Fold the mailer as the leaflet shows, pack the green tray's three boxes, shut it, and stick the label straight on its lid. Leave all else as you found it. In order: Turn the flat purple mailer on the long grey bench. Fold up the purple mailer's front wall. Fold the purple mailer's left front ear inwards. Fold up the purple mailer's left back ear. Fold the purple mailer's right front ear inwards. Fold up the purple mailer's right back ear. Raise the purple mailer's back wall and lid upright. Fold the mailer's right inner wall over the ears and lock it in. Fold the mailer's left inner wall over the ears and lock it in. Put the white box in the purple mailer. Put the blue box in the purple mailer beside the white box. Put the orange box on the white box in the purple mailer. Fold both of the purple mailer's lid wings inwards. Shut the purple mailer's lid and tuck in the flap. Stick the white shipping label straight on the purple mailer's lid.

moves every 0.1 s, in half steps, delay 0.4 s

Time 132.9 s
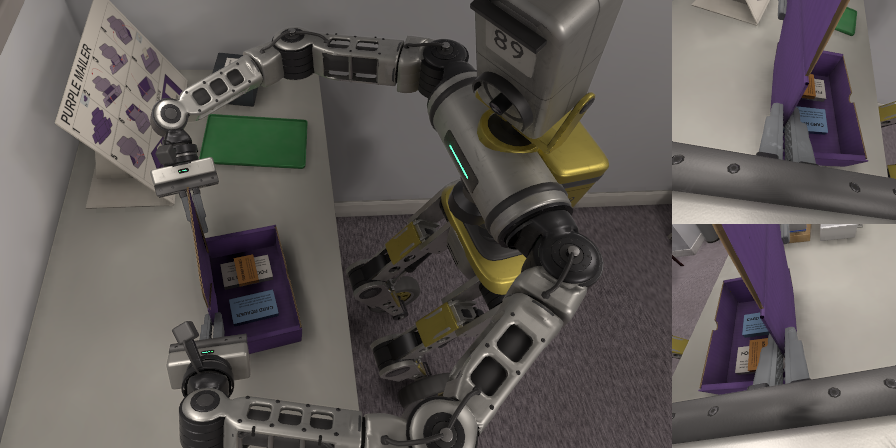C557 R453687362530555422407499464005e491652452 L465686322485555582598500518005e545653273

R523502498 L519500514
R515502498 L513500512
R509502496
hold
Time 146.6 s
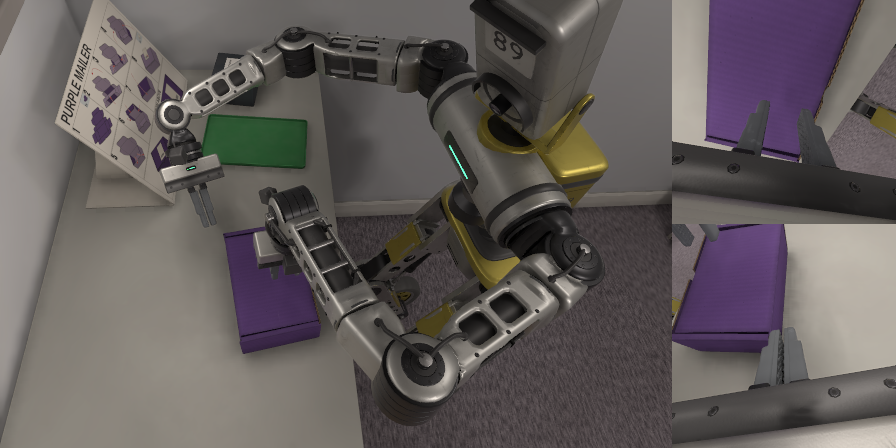C557 R453696376532565431410497456010e492653455 L491694345493600504596505528031e534633285

R523484602516518523500 L485492435507500498500
R523486602516520523500 L492496464
R521486602516520523505
R520486604516520523500 L498500499
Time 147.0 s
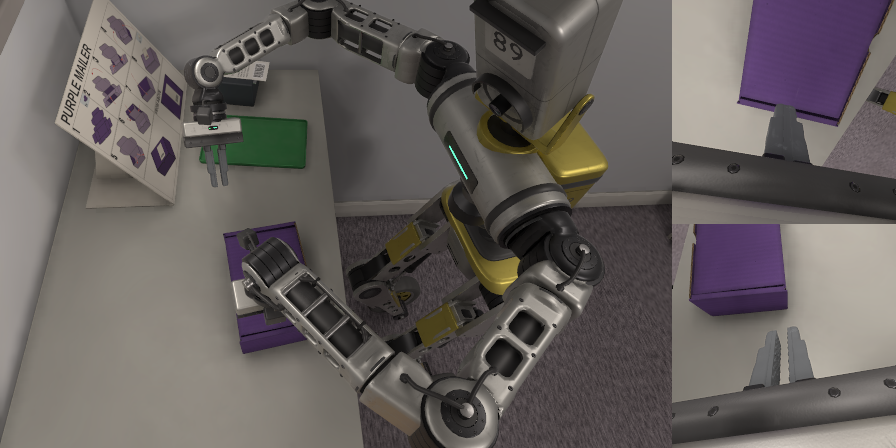C557 R456691397511576435406487469010e502645478 L486691325495599511596501528000e544635273

R520488604516520523503
R523490602516520523500 L500500500
R521492602518522524503
R521496602518522524500
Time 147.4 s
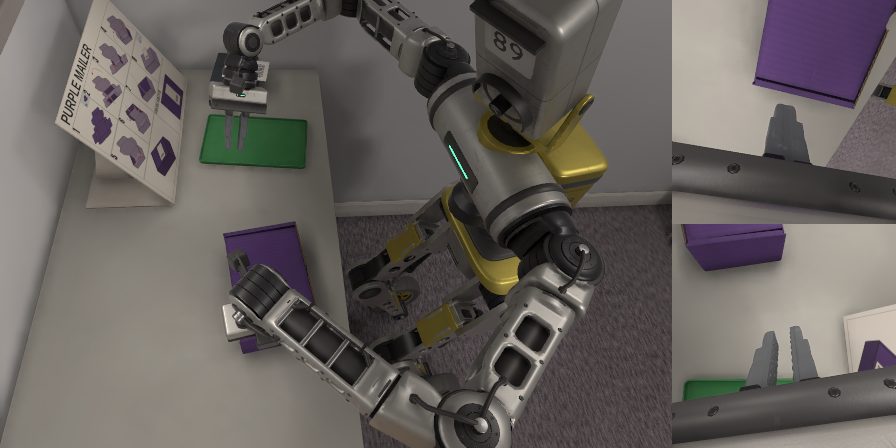C557 R461688420487583445406472480015e520642496 L485690318496599514596500528000e547636270

R521498602516520523503
R521502602516520525500e602508515 Le501500498
R521506602518522526503e600510506
R521508600518522524500e596508499 Le499490502
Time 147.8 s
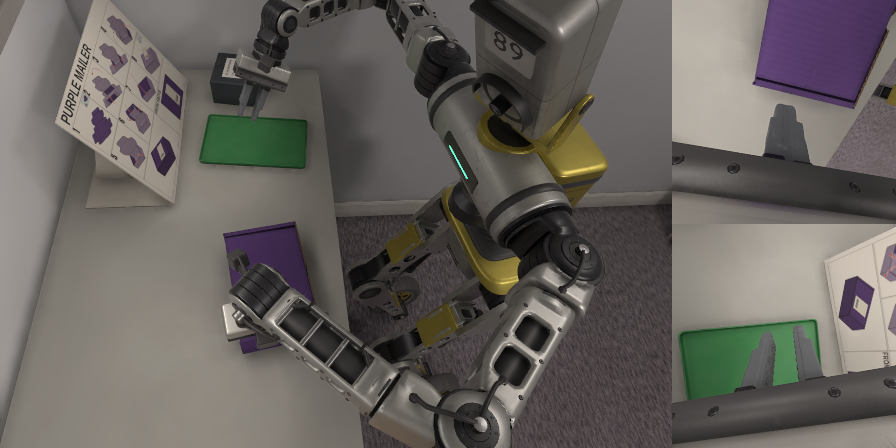C557 R465686442464584459410457491021e541643506 L485690318496599514596500528000e547636270

R521512602516522523500e592504493
R521516602514520523500e587506488 Le500498500
R521520600515518521504e580510483
R520528595513516518500
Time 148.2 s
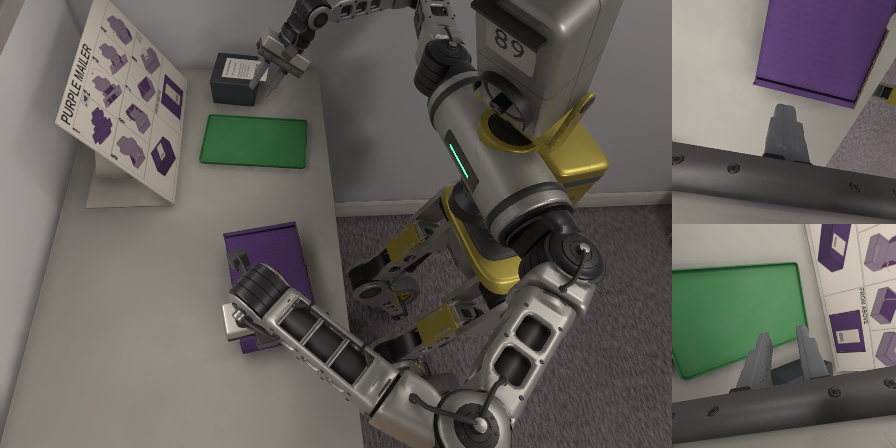C557 R470686464443579477419442498027e563644509 L485690318496599513596500528000e547636270

R518536590512514516500
R514532573509512513500
R510522551506508508500
R507512527
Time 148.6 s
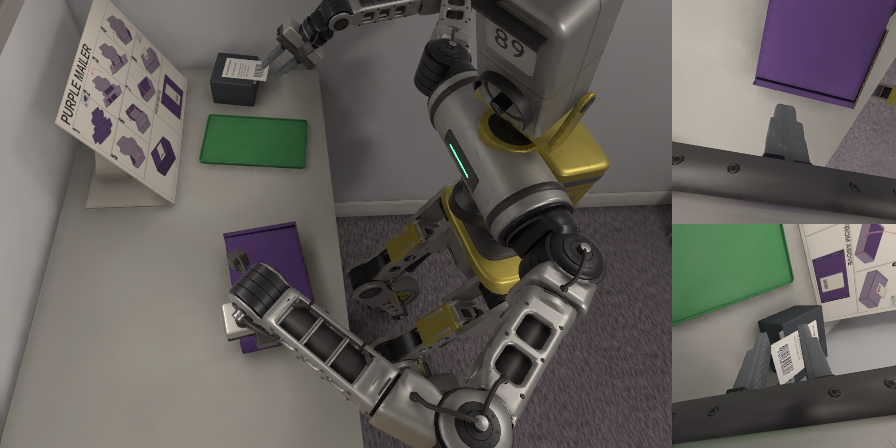C557 R474690485429570494430429502031e581646507 L485690318496599514596500528000e547635270

R503504511502502501500
hold
hold
R492514500498500499500e495514503
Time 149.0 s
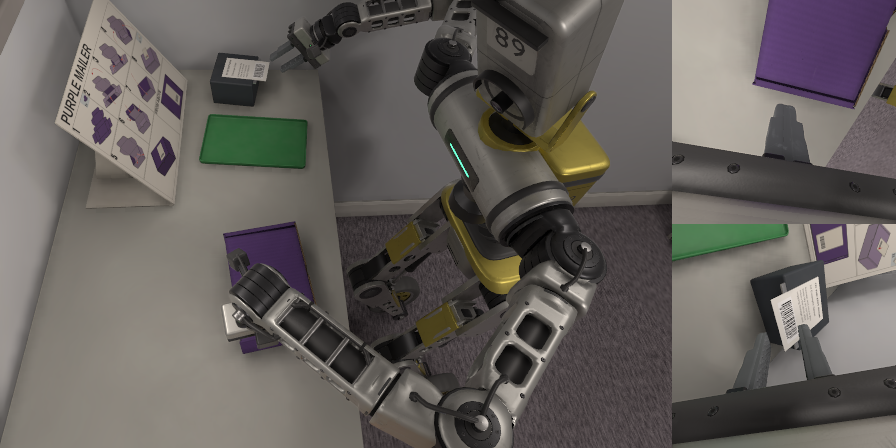C557 R477696499423564503436423503031e589646504 L485690318496599514596500528000e547635270

R485528500
R477530500
R472524502
R470516502
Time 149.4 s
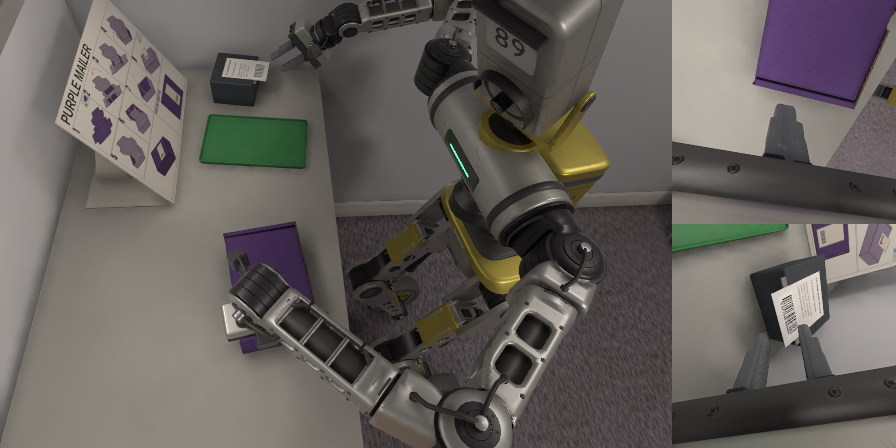C557 R477696500423564504436423503031e590646504 L485690318496599513596500528000e547635270

R470510502
R470506502
R473502500500500500490
R483498501
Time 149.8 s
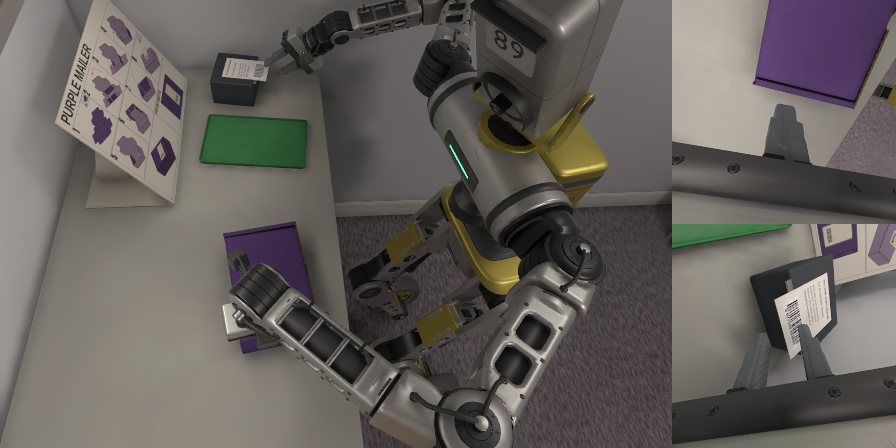C557 R472702500423564503436423503031e585650506 L485690318496599513596500528000e547635270

R494490500500500500488
R498486501
R496488501500500500493e504504499
R498488501
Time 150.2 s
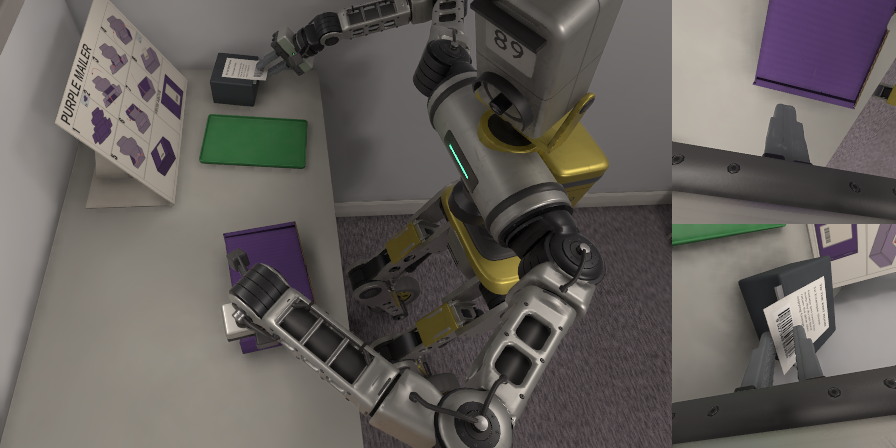C557 R466703500424564503436424503021e578650507 L485690318496599513596500528000e547635270

R502496501 L500500500
hold
R500496500
hold
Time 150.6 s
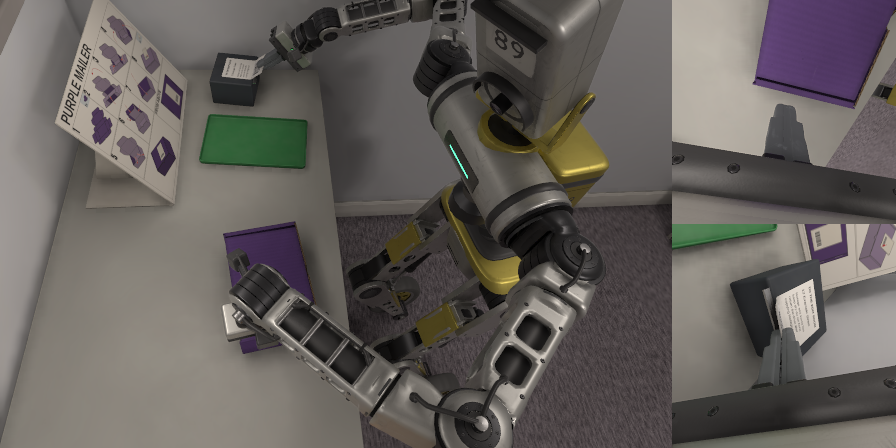C557 R466700500423564503436423503000e578650507 L485690318496599514596500528000e547635270

hold
hold
R502480501
R502456501
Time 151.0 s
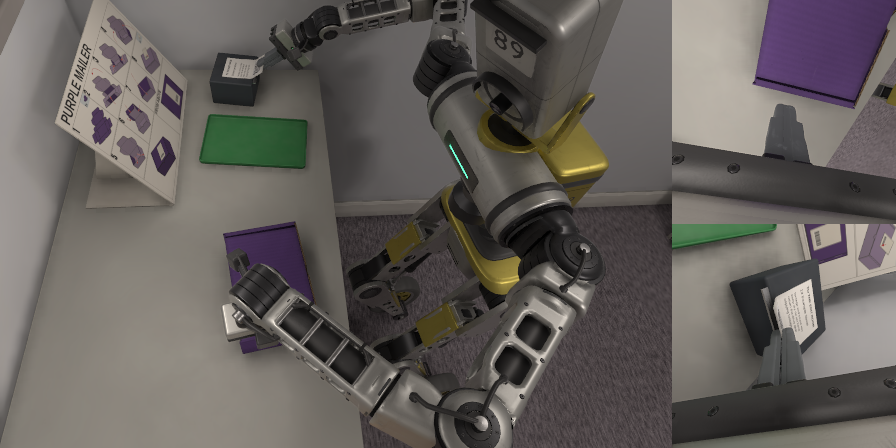C557 R466699500423564503436423503000e578650507 L485690318496599513596500528000e547635270

R502442499
R499436496e506494500
R494434484e496500501
R490436464500498500500e482498503
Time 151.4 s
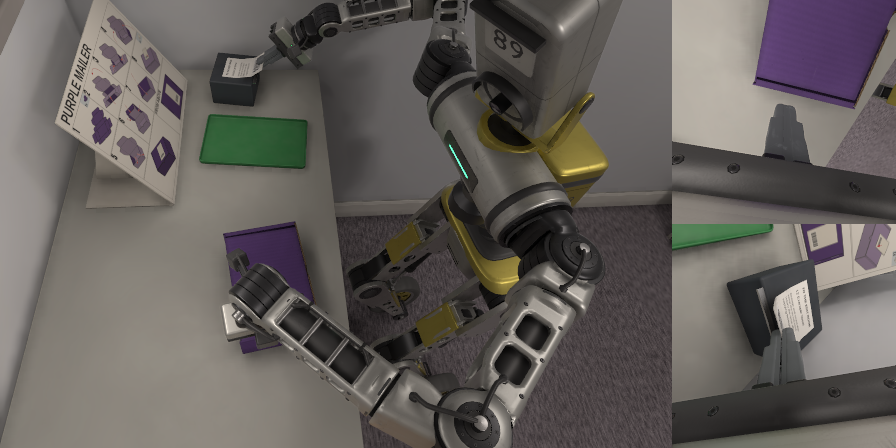C557 R466697500423564503436423503000e578649507 L485690318496599513596500528000e547635270

R482456432500496500500e465496506
R477480408500494500500e452500507
R472494396500494500500e439496509
R472498394499494502500e426492504
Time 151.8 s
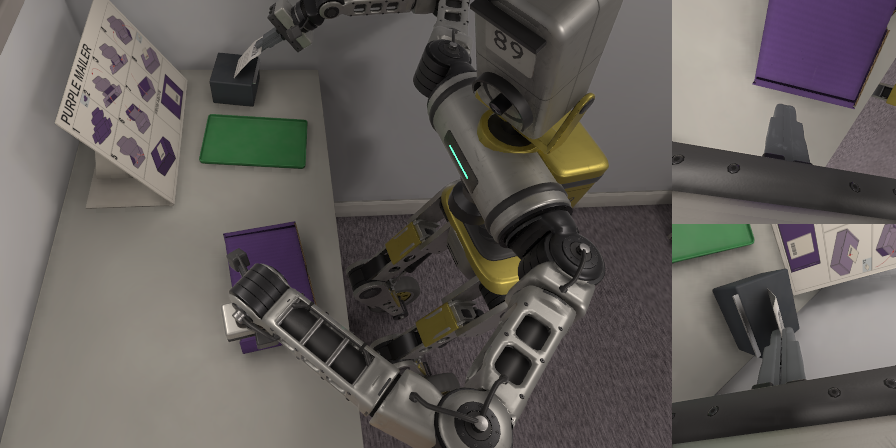C557 R465683498423564503436423503000e579648507 L485690318496599513596500528000e547636270

R475504393500494500500e420496502
R475498393499494502500
R479504392500494500500
R482502391500494500500
